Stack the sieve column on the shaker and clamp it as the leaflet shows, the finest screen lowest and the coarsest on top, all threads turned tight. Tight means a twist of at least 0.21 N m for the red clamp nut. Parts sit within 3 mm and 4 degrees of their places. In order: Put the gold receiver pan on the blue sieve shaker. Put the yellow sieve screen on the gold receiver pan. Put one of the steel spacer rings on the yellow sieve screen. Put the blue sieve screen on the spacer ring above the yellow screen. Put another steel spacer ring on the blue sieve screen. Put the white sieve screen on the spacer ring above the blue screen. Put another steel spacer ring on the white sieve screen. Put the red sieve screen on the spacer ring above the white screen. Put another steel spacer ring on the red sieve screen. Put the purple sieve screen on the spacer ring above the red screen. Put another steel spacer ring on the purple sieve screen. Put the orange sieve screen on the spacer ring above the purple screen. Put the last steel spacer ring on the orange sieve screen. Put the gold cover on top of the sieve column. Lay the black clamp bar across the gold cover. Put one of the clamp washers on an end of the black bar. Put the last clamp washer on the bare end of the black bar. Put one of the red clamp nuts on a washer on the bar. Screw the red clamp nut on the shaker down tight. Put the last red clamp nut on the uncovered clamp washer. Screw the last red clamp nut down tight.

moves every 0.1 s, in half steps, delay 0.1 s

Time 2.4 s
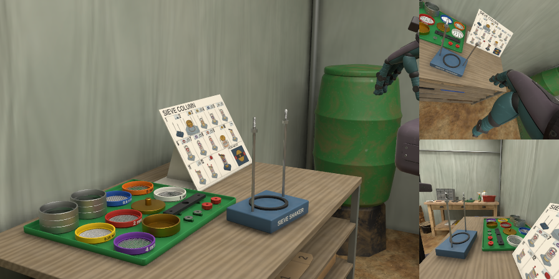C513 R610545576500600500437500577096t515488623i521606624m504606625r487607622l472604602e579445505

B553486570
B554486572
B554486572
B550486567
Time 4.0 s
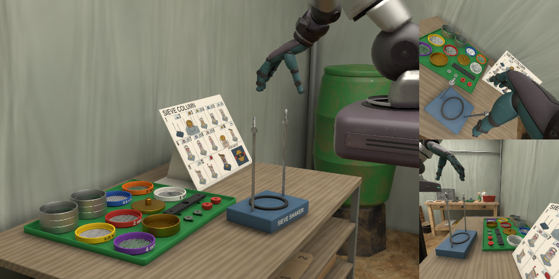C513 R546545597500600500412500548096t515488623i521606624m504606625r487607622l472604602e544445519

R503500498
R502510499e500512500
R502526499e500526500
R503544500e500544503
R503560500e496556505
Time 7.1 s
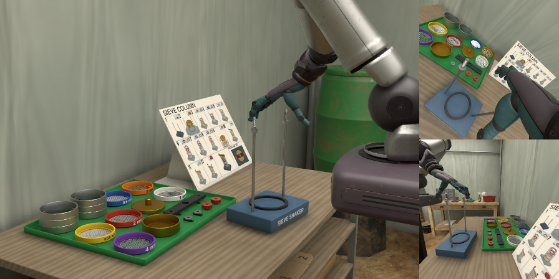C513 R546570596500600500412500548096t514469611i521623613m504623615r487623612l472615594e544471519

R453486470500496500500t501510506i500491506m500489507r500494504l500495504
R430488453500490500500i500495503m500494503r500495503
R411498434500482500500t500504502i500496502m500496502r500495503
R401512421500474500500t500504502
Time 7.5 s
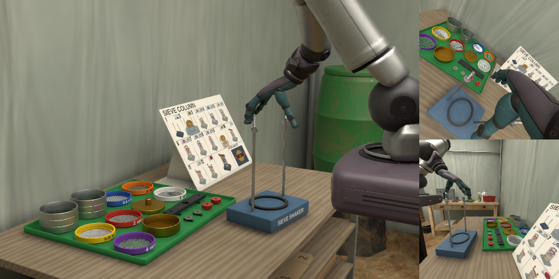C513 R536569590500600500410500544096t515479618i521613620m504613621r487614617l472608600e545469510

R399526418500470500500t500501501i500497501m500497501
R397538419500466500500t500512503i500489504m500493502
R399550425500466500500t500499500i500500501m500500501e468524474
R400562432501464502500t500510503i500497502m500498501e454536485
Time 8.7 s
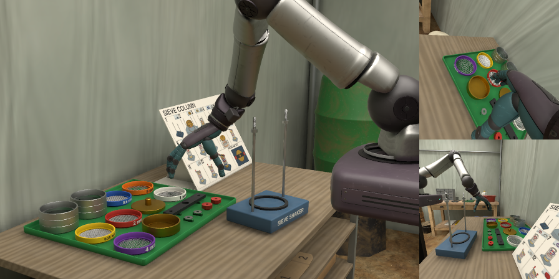C513 R486601568501600500401501489096t515482620i521612621m504612622r487612618l472607600e522492509

R409598508501470502500e444604539
R414594509500476503500
R428586511500484503500l499502498
R443572510498490501500
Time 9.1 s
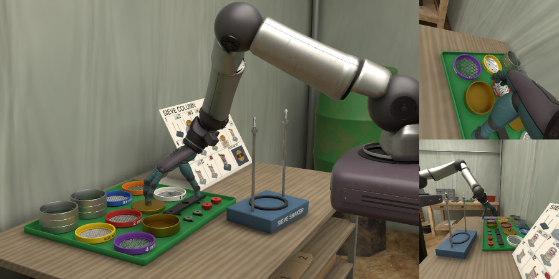C513 R474615569501600500403501476096t515482620i521612621m504612622r487612618l473607601e515504514

R463554507
R478536504
R490520503501500502500
Rl499502498
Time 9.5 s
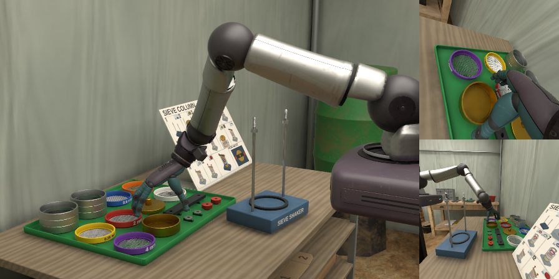C513 R467624570501600500404500473096t515482620i521612621m504612622r487612618l473606601e512514518

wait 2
Rl499504497
R502504496
R501510492
R503522490l500502498
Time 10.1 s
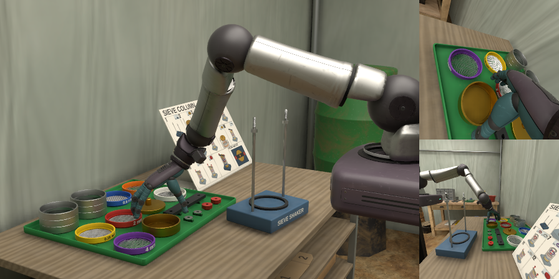C513 R467625570500600500404500473096t515482620i521612621m504612622r487612618l472606601e512515518

R503532490
R504532495
R503526498t500504502i500494503m500493503r500495503l499495503
R503518500t500513504i500488504m500487503r500489503l499490506
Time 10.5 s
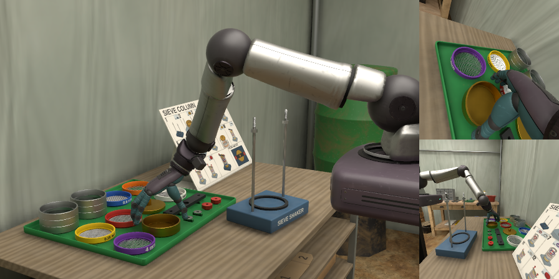C513 R467629569500600500404500473096t515482620i521612621m504612622r487612618l473605602e511517518

R503512500i500488504m500488502r500489503l499490505
R503508500i500492502m500489501r500489501l500490504
R503506500t500502501i500492502m500498501r500493500l500501500
R503506500t500521503i499484503m500494501l500503499
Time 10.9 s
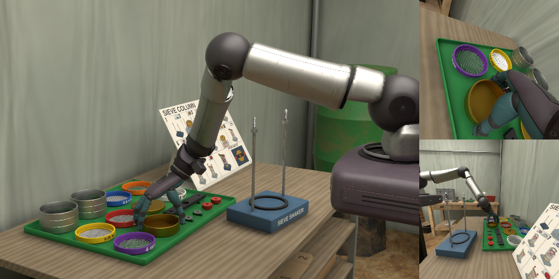C513 R467631569500600500404500473096t515489623i521602625m504602625r488600622l472593608e511519519

R503504500t501541502i499476503m500489501r500495501
R503496500t501547500i499473502m500487500r500494501
R503486500t501547500i499468500m501481499r501493501l500498501
R503468500t501551501i499466500r501494500l500495502
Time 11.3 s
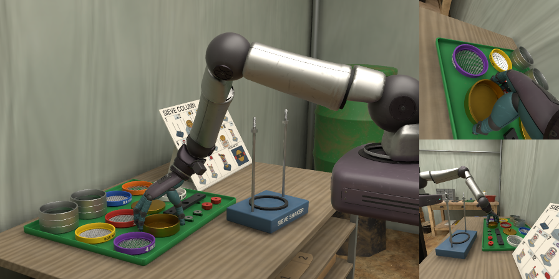C513 R467631569500600500404500473095t516491623i521600625m503601625r487597622l472595607e511519519

R503450500
R503448500i499469500
R503456500
R503472500
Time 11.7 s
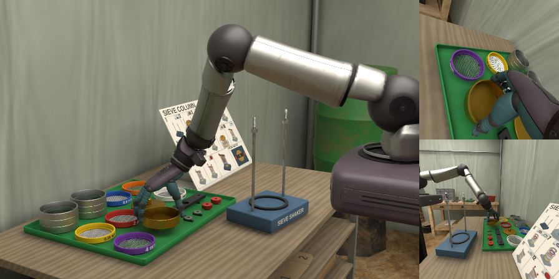C513 R467625569500600500404500473096t516489623i522599625m504600625r487596621l472591609e512515518

hold
hold
hold
hold
R503484500t500552501i498469500r501493501
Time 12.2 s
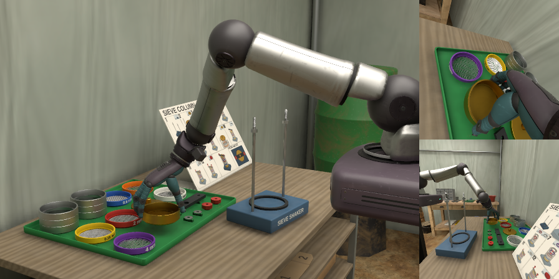C513 R467623569500600500404500473096t516489623i522599625m504600625r487596621l472591609e512512517

R504466502e503486488
R506438505500504500500
R512414509500508500500
R524394519500518500500
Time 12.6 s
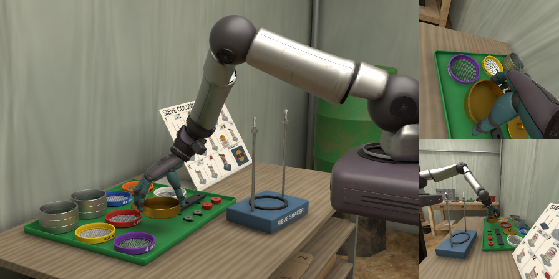C513 R467617569500600500403500474096t516489623i522599625m504600625r487596622l472591609e513510516

R540384530500526500500
R557388547499532498500
R574400559499536498500
R590422570499538498500
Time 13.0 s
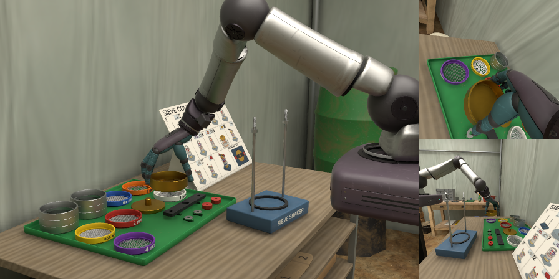C513 R475598575501600500401501490096t516489623i522599625m504600625r487596622l472591609e520495512

R600442578499540498500e526462515
R608464582500540500500e519476526
R612478584500538500500
R615492581500538500500
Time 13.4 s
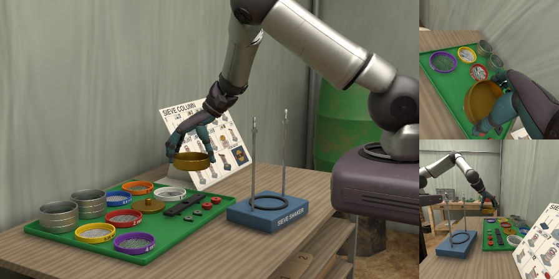C513 R491591588501600499401501512096t516489623i522599625m504600625r487596622l472591609e524490516

R619500579499538498500
R623506571499538498500
R625508561499538498500
R627514537499538498500t499552501r501494500e511500534
